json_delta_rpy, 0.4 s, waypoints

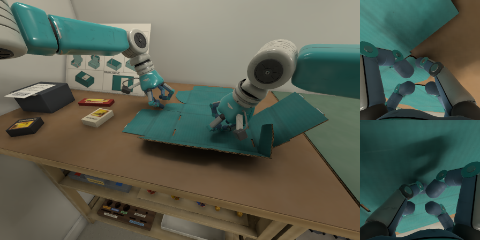R 507 -25 5, 28 28 -92, 64 66 39, 0, tips 0 9 118, 19 0 91, 0 20 91, -19 0 91. L 593 184 12, 0 -36 -93, -1 93 -36, 6, tips 0 0 123, 19 0 91, 0 -19 91, -20 0 91. Base. Head 13 34. Camera 160 19 258, 81 18 -56, 22 -98 0

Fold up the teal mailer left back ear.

{"right": {"position": {"x": -2.9, "y": -2.7, "z": -20.7}, "rotation": {"roll": -1.2, "pitch": 1.6, "yaw": -0.2}, "grip": 0.33, "thumb": {"thumb_x": 0.0, "thumb_y": -44.3, "thumb_z": 15.1}, "index": {"index_x": 0.5, "index_y": 0.0, "index_z": -0.2}, "middle": {"middle_x": 0.0, "middle_y": -0.3, "middle_z": 0.5}, "ring": {"ring_x": -0.4, "ring_y": 0.0, "ring_z": -0.2}}, "left": {"position": {"x": 1.6, "y": -1.2, "z": -1.4}, "rotation": {"roll": -0.1, "pitch": 0.1, "yaw": 0.0}, "thumb": {"thumb_x": 0.0, "thumb_y": 0.2, "thumb_z": -0.5}, "index": {"index_x": 0.4, "index_y": 0.0, "index_z": 0.6}, "middle": {"middle_x": 0.0, "middle_y": -0.4, "middle_z": 0.6}, "ring": {"ring_x": -0.2, "ring_y": 0.0, "ring_z": 0.1}}, "base": {"forward": 0.1, "left": 0.0, "turn_left": 0.0}}
